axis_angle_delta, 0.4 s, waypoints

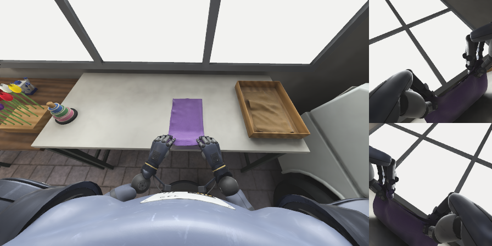R 363 -51 87, 76 39 -51, 46 23 86, 0, tips 15 37 125, 19 50 125, 4 51 126, -12 46 121, -27 49 109. L 361 76 87, 78 -34 -52, -47 21 -86, 0, tips 15 -39 125, 21 -51 126, 4 -50 125, -12 -47 122, -28 -49 109. Base. Head 3 58. Camera 119 4 639, 53 3 -85, 6 -100 0

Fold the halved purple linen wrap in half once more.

right position: 2.8 0.0 3.1; rotation: -0.46 0.88 -0.07 8.2; thumb: 0.2 2.1 -0.8; index: 0.1 -1.3 -0.5; middle: 0.1 -0.7 -0.3; ring: 0.0 0.0 0.0; little: 0.0 0.1 0.0
left position: 2.8 0.1 3.3; rotation: 0.37 0.93 0.07 7.5; thumb: 0.2 -2.2 -0.8; index: -0.1 1.2 -0.5; middle: 0.1 0.6 -0.3; ring: 0.0 0.0 0.0; little: 0.0 -0.1 0.0
base: 0.0 0.0 0.0
head: -0.1 -0.1
